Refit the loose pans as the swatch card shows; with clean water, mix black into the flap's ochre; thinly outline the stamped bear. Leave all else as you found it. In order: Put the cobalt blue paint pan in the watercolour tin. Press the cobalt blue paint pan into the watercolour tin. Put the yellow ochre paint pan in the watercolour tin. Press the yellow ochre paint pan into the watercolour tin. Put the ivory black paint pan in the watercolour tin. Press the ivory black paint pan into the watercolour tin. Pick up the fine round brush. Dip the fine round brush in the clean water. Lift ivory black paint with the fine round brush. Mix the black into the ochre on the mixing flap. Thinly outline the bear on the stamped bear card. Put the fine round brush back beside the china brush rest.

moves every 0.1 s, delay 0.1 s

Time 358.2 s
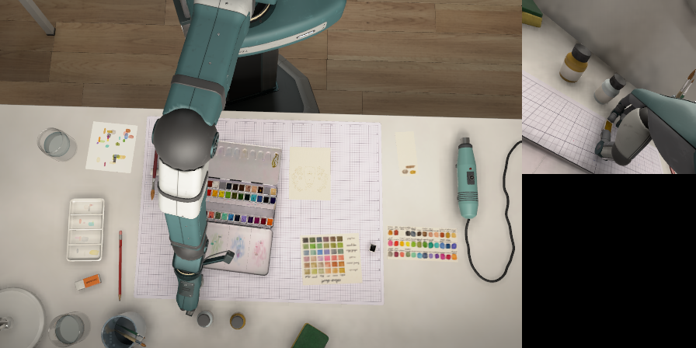C579 R460818238501600500475500403008t517529606i518561608m506544571e471685303

Rt500501500
hold
R500500500499502499500
R500500500499505497500
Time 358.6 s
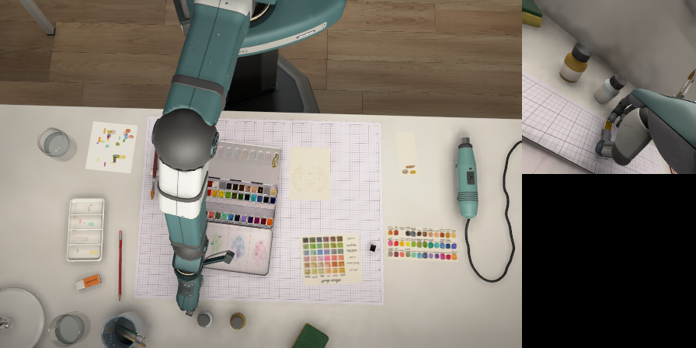C579 R460818238501600500475500403007t517530606i518561608m506544571e471685303

R499500501498508495500
R499500501497510493500
R500501501497512492500
R500501501497513491500
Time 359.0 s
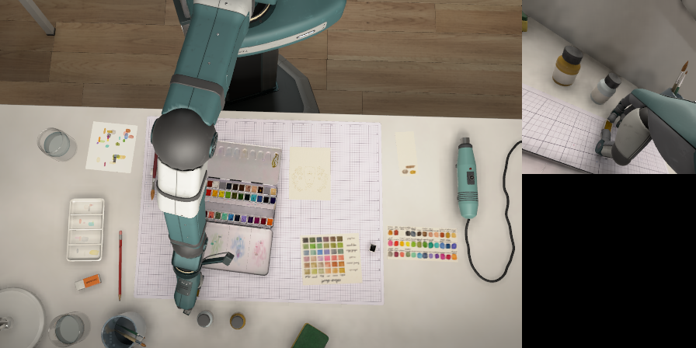C579 R460818238508600496465499406007t518530606i518561608m506544571e470685303

R499500501496513491500
R499500501496511492500
R500501501496508494500
R500501500497505496500
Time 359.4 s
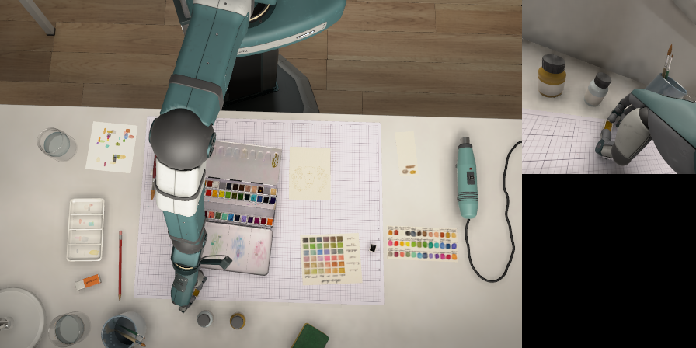C579 R460818238520597488448500414007t518530606i518561608m506544571e470686303

R500500500499503498500
R499500500
hold
hold
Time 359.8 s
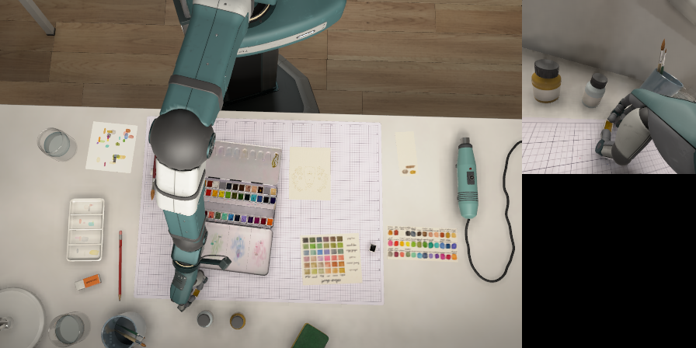C579 R460818238523596485444500417007t517530606i518561608m506544571e469686303

hold
Ri500499500
Rt500499500i500501500
Rt500496500i500503500
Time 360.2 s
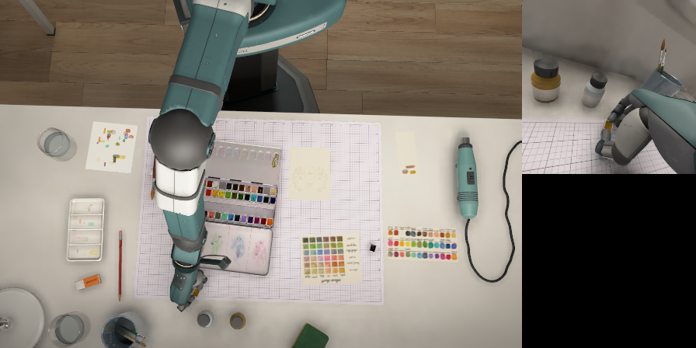C579 R460818238523596485444500417007t518530606i518561608m506544571e469686303

Rt499494500i499505500
Rt499494501i499507500m500500502
Rt499498500
Rt500501500i500502500m500500503
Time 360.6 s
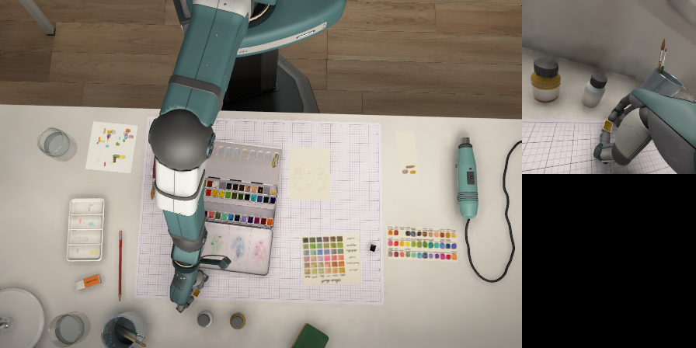C579 R460818238523596485444500417014t517526606i517565608m506544571e469686303

hold
hold
hold
R500499500500498501500
R500499500501497502500
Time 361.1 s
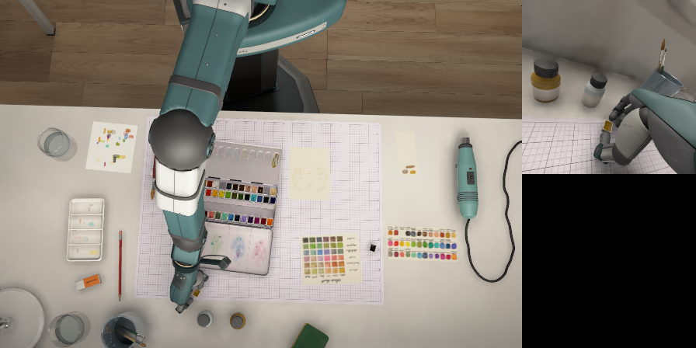C579 R460818238522596485444500417015t517525606i517569608m506543574e469686303

R501499500502497502500
R501499500502496502500
R500499500501496503500
R500499499501496503500
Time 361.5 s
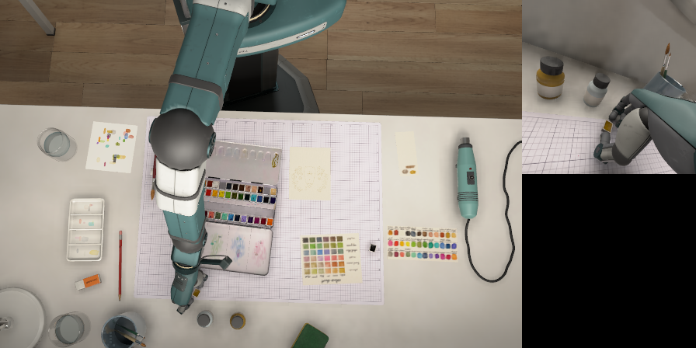C579 R460817238519597488449500414015t517525606i517569608m506543574e470685303

R500499499502497502500
R500499500502497502500
R500499500501496503500
R501499500501496502500
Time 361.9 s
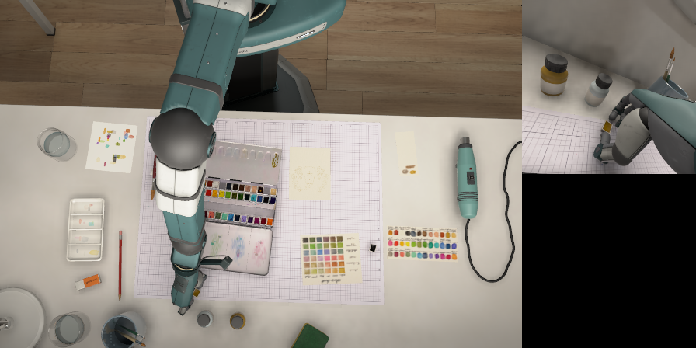C579 R460817238516598491453500412015t517525606i517569608m506543574e470685303

R501499500501498501500
R500500500
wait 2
Rt501505500i501494500
hold
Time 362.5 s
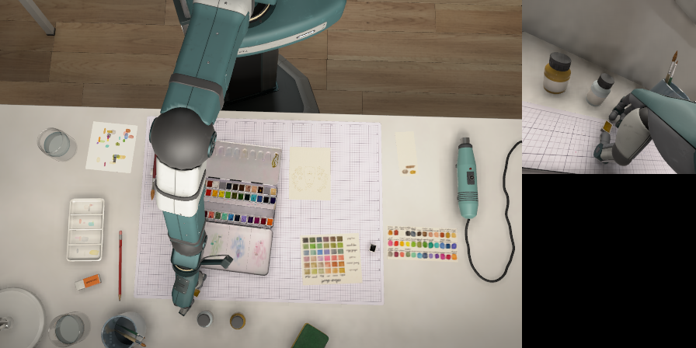C579 R460817238515599493455500410015t517525606i517569608m506543574e470685303

Ri500494500
Rt500502500i500494500
Ri501494500
Ri500499499
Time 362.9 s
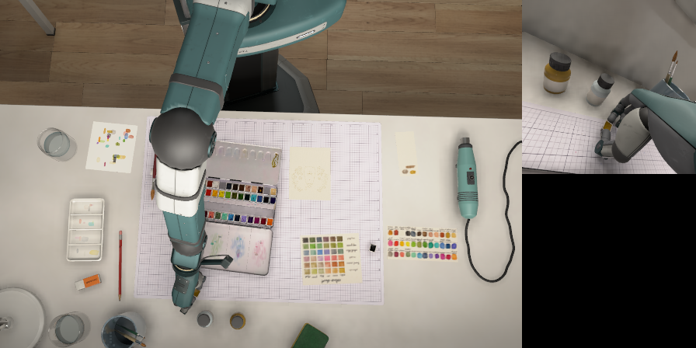C579 R460817238515599493455500410007t518530607i518562608m506543574e470685303

Rt500500499i500498498
Rt500502498i500497497m500500497
Ri501497498
Rt501503499i501496499m500500497
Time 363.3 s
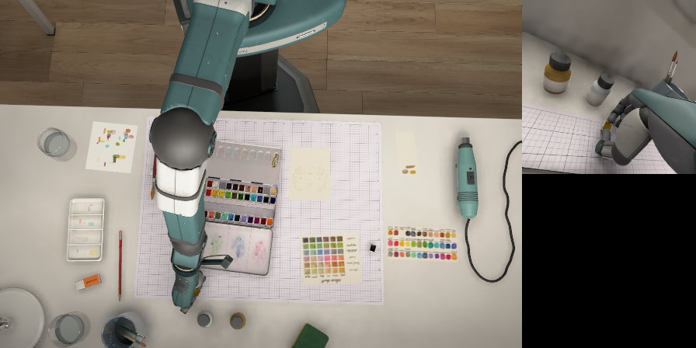C579 R460817238515599493455500410006t518530606i518560608m506543573e470685303

Rt500503499m500500497
Rm500500497
Rm500500497
R500499500
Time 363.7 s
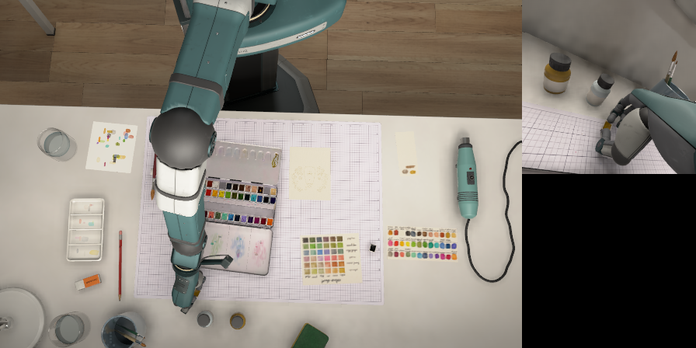C579 R460817238515599493455500410006t518531606i518561608m506544569e470685303

R500491500i500495498m500500497
R500483500
R502478504498500500500
R506476509496499501500
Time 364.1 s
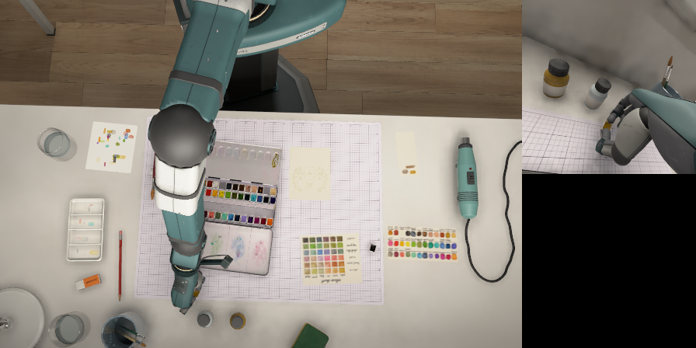C579 R460813238515599493455500410006t518531607i518561609m506544565e470681304

R513479518491498502500
R519484528486498503500
R523487535484497503500
R525488538483497503500
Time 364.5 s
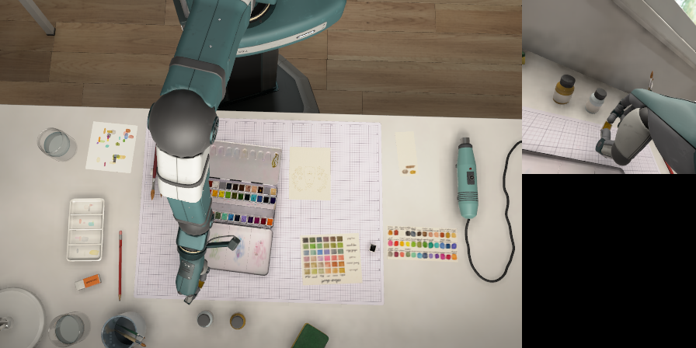C579 R465804246512597480457487411005t518531607i518560609m506544565e472672305

R528489540482496503500
R530491543484495503500
R531495545490495501500
R533499545495494500500
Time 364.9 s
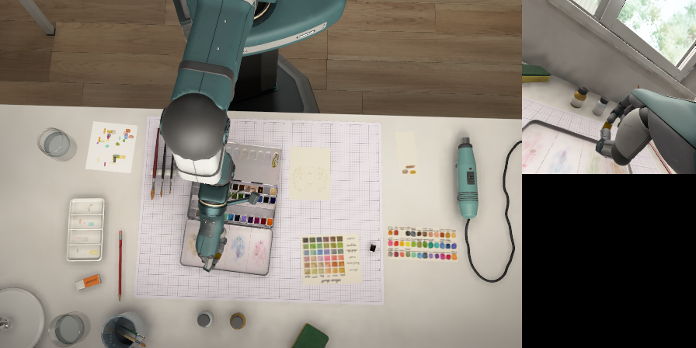C579 R476798262509590457464463414005t518531607i518560609m506544565e477674304

R532504544503493499500
R531508543509493498500
R529510538514493498500
R527512534517493499500
